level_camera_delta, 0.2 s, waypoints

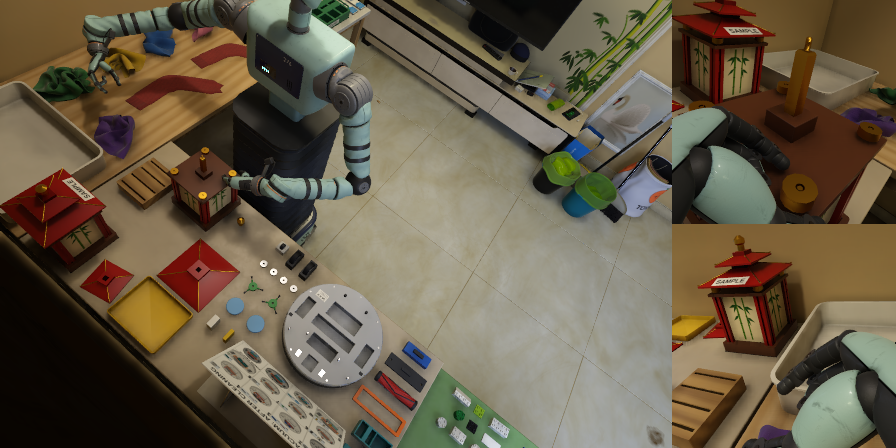R -553 1111 1101, 67 58 -46, -57 0 -82, 27, tips 13 12 104, 13 67 105, 5 37 62. L -102 1127 807, -34 58 74, 91 -1 42, 28, tips 13 -12 105, 12 -67 105, 5 -36 62. Base. Camera 1320, 19 85 50, 98 -22 0

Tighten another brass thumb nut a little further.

R500500500500500500501t500500500i500500500m499500500 L502480489500501500501t500500500i500501500m500500500 B500499500
